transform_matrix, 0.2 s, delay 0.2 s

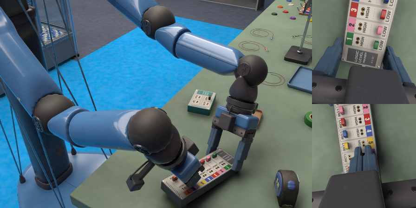R 689 -181 60, 15 47 -87, 95 -31 0, 5. L 716 -57 28, 0 -46 -89, -95 29 -14, 71. Camera 885 -619 592, -45 68 -58, 84 54 -1
right matrix: 0.268 0.952 0.150 0.689 0.826 -0.308 0.472 -0.181 0.495 -0.003 -0.869 0.060; gripper: 0.005
left matrix: -0.321 -0.947 -0.005 0.716 -0.841 0.288 -0.458 -0.057 0.435 -0.143 -0.889 0.028; gripper: 0.071

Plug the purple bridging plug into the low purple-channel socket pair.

right matrix: 0.268 0.951 0.153 0.692 0.825 -0.309 0.474 -0.185 0.498 -0.001 -0.867 0.051; gripper: 0.000
left matrix: -0.335 -0.942 -0.006 0.715 -0.843 0.302 -0.445 -0.059 0.421 -0.144 -0.895 0.012; gripper: 0.061
